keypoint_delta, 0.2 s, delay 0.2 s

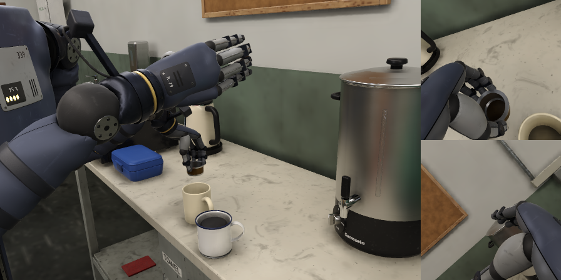R -11 50 595, 20 -1 98, 94 -29 -20, 96, tips 15 -12 123, 21 106 124, 4 106 125, -13 107 122, -28 104 102. L -64 394 1027, 19 97 -13, -56 0 -83, 48, tips 15 -14 125, 21 -76 126, 3 -77 126, -12 -70 122, -28 -72 110. Camera 531, -2 30 95, 100 6 0

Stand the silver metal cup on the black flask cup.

R500500500 L526497404489500510493500466t501488499i499508499m500505499r500500500l500500500
